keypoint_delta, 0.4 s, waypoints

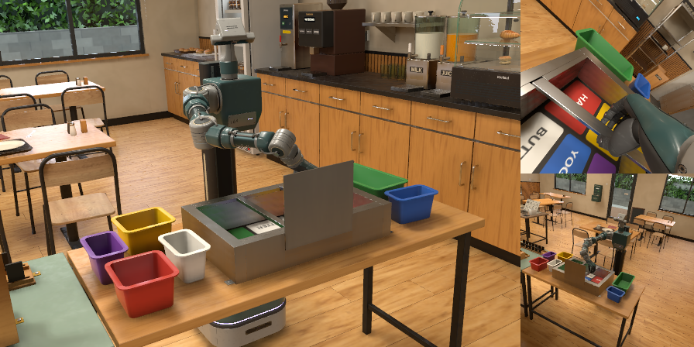R 131 623 1698, 1 100 -1, 82 0 57, 17, tips 15 27 125, 21 60 126, 4 59 125, -12 57 121, -28 56 109. Base. Camera 756, -1 31 95, 100 4 0

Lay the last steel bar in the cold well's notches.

R502506498504500520480500503t499513496i499493498m500497498r500498499l500500500 B500500500
